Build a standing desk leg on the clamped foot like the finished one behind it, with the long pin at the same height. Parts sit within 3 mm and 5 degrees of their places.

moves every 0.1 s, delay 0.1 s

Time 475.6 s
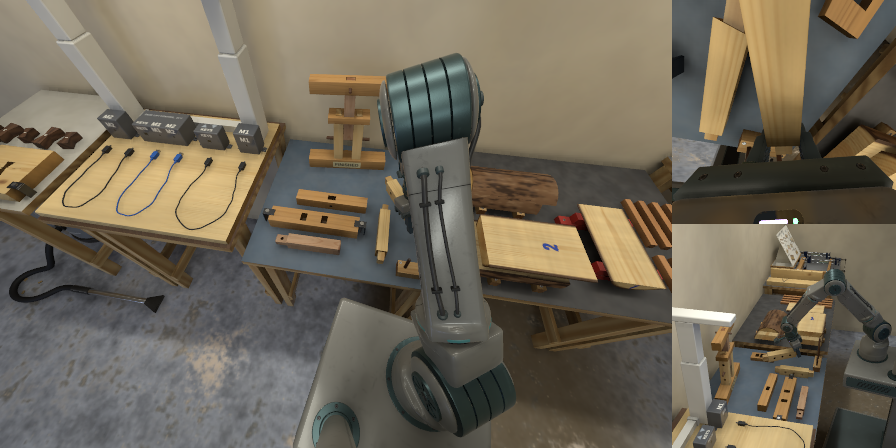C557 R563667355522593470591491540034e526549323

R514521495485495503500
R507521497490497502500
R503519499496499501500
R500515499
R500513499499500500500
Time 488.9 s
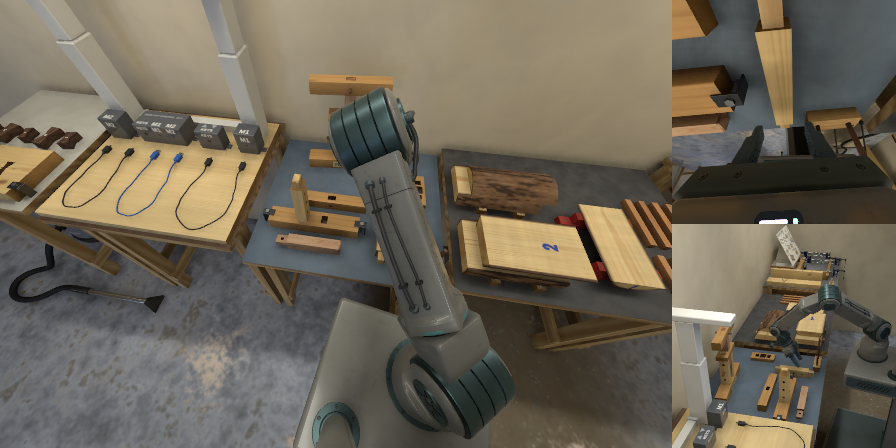C557 R536664353492586449599500484058e510558324

hold
R499506498e496505502
R499514496
R499524493
R499530491
R499530491
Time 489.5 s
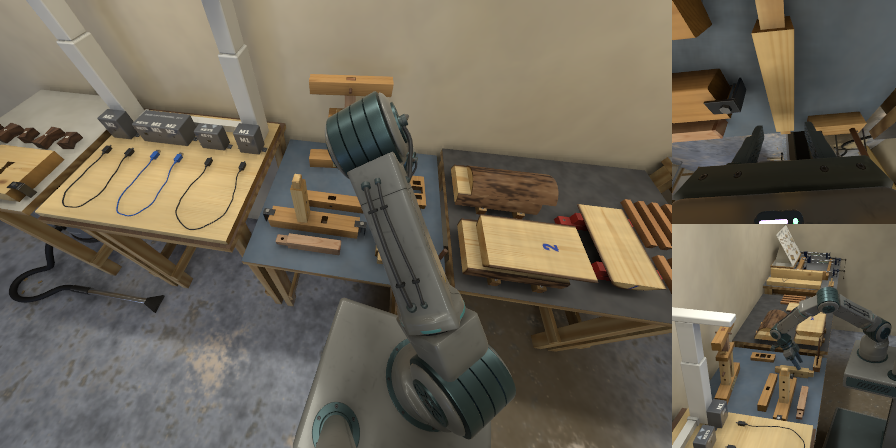C557 R535671351492586449599500484058e509562327

R499524492
R499517494
R499511496e497508504
R500506498e497505502
Re499502501
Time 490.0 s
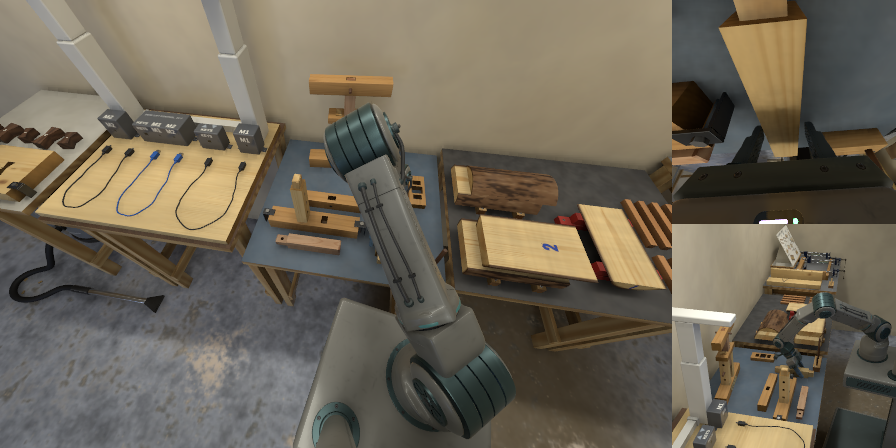C557 R535682348492586449599499484058e507567330

hold
R500500500500501500460
R500500500500500500460
R500500500500500500460
R500499500500500500490
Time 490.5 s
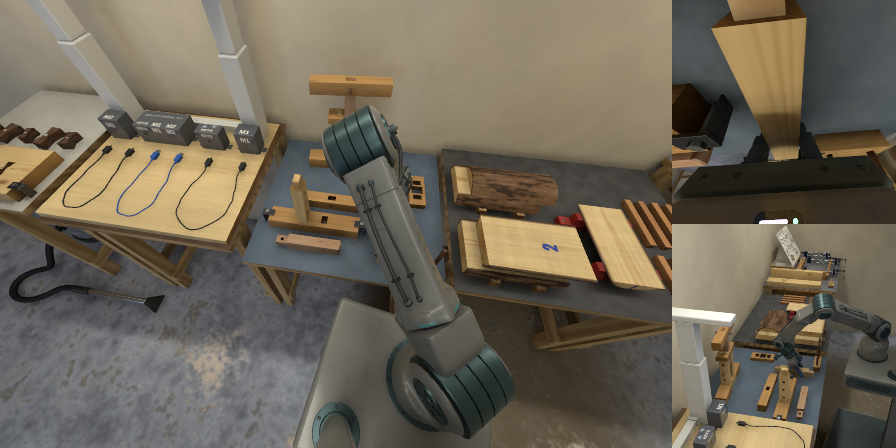C557 R535682348492586449599499483034e507567330

R500499500500500500490
R500500500500500500490
R500500500
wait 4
R500492500
R500482500
R498471502504500499500
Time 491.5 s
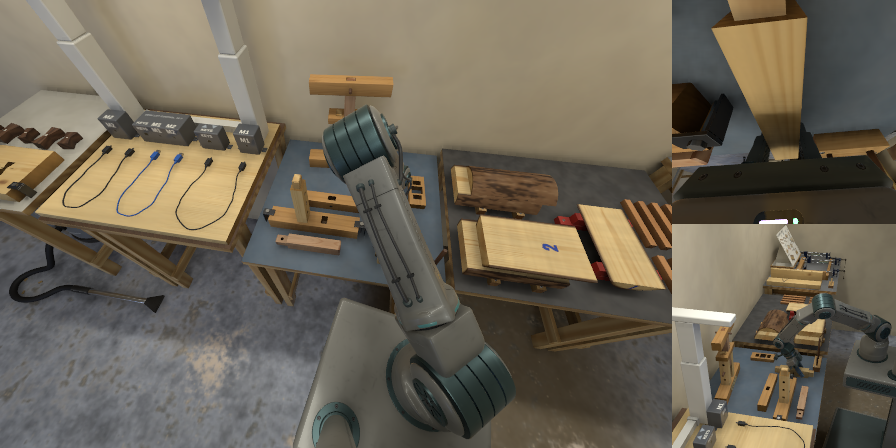C557 R535680348492586449599499483034e508565328

R495465504509500498500e495468472
R489469506514500498500
R483478509517500497500
R480486511518500497500
R478490512519499497500
